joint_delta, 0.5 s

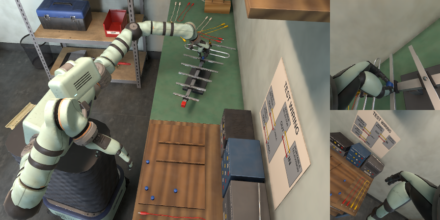R joints 140 80 -55 90 158 -151 107, 484 -264 454, 0 0 -100, 100 0 0, 81, tips 13 -10 103, 18 89 104, 3 90 105. L joints 120 105 -116 64 122 -53 22, 559 680 119, 0 0 -100, -89 -46 0, 6, tips 13 -26 105, 13 -52 105, 6 -38 53. Torso joints 95. Base. Camera 747 -603 1134, -20 62 -76, 95 31 -1

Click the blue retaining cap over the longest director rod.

Rt500500500i500500500 L513501514492498469508506t500504500i500494500m500502506 B500500500
